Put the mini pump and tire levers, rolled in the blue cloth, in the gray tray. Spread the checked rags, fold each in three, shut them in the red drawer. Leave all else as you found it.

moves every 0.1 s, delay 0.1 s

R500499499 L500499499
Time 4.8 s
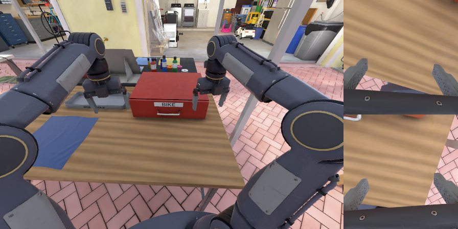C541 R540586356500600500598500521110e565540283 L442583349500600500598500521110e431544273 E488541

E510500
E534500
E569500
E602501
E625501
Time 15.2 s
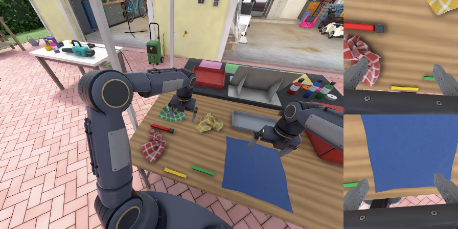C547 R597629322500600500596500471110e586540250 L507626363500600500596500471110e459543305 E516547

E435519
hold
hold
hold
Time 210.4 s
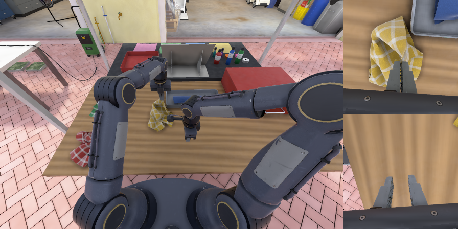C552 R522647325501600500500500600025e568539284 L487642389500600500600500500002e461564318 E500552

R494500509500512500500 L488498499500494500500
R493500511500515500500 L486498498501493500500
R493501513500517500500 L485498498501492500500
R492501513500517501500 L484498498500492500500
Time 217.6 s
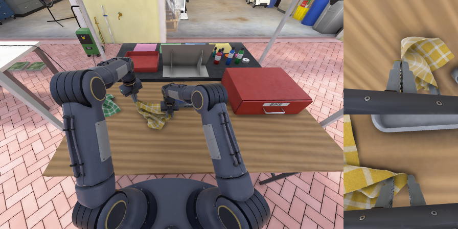C552 R499674380499600500600501504022e532574321 L448639383500600500571500570002e445554309 E500552

hold
R501502499
hold
hold
hold
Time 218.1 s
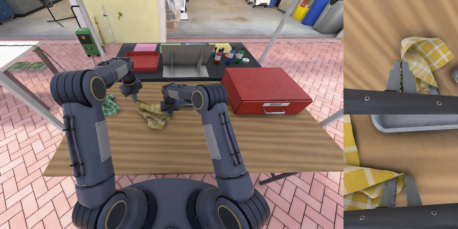C552 R499674380499600500600501504014e532574321 L448639383500600500571500570002e445554309 E500552

R501502499500500500495
hold
hold
hold
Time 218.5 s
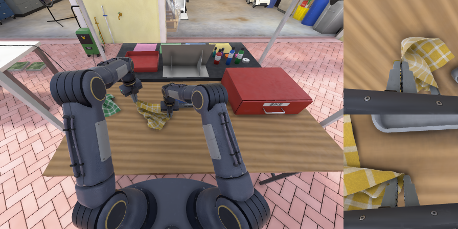C552 R499674380499600500600501504009e532574321 L448639383500600500571500570002e445554309 E500552

R502502499500500500497
hold
R502503499500500500504
hold
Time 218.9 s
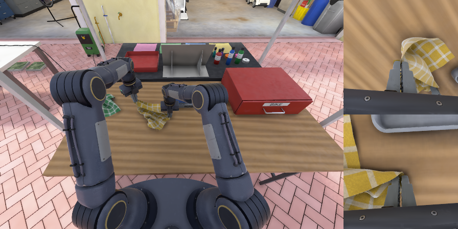C552 R499674380499600500600501504003e532574321 L448639383500600500571500570002e445554309 E500552

R502502499500500499495
hold
R502502499500500500500
hold
R502503498
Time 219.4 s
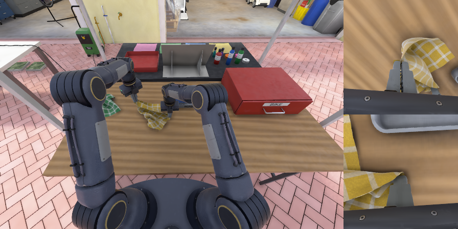C552 R499674380499600500600501504000e532574321 L448639383500600500571500570002e445554309 E500552

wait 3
R502502498
hold
hold
R501503498
hold
hold
R501499499
R501497498499500499510
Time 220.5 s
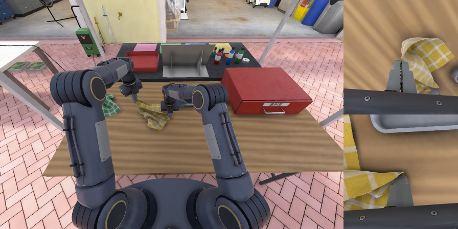C552 R499674380499600501600501504000e532573321 L448639383500600500571500570002e445554309 E500552

R501494498499500499506
R500490498500500499513
R500488498
R499488498500499500515
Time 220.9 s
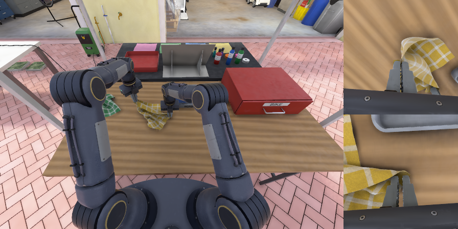C552 R499672380500600500600500504010e532573321 L448639383500600500571500570002e445554309 E500552

R498488498
R497488497500500500520
R497491497
R498494497
